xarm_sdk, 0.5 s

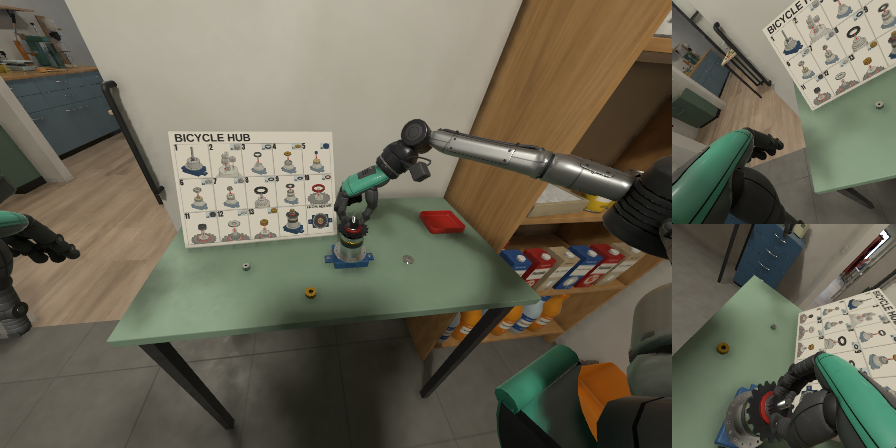R 511 -271 130, 0 -1 -100, 42 91 -1, 17, tips 15 31 124, 24 63 125, 6 63 125, -10 42 56, -22 42 51. L 451 212 195, 0 1 -100, -100 0 0, 96, tips 15 12 123, 21 -106 124, 4 -106 125, -13 -107 122, -28 -104 102. Base. Camera 144 -38 447, 71 -36 -61, -41 -91 6
right.set_servo_cartesian([510.7, -271.4, 130.3, -179.7, 0.2, 155.2])
right.set_gripper_position(150)
right.move_thumb(14.9, 31.1, 123.9)
right.move_index(24.0, 63.5, 125.3)
right.move_middle(5.8, 62.7, 124.8)
right.move_ring(-10.5, 42.2, 56.0)
right.move_little(-21.9, 41.6, 51.0)
left.set_servo_cartesian([451.1, 212.0, 194.7, 180.0, 0.3, -90.0])
left.set_gripper_position(850)
left.move_thumb(15.1, 12.0, 123.1)
left.move_index(21.1, -105.7, 124.2)
left.move_middle(4.0, -106.2, 125.3)
left.move_ring(-12.5, -106.9, 121.5)
left.move_little(-28.1, -104.4, 102.2)
base.move(0.0, 0.0, 0.0)

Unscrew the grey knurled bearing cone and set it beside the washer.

right.set_servo_cartesian([510.6, -270.3, 130.8, -179.8, 0.1, 218.3])
right.set_gripper_position(18)
right.move_thumb(16.4, 50.5, 117.6)
right.move_index(22.2, 54.2, 122.2)
right.move_middle(5.8, 54.0, 121.3)
right.move_ring(-10.7, 42.4, 55.8)
right.move_little(-21.1, 40.8, 51.5)
left.set_servo_cartesian([450.8, 212.6, 194.5, 180.0, 0.3, -90.0])
base.move(0.0, -0.1, 0.0)
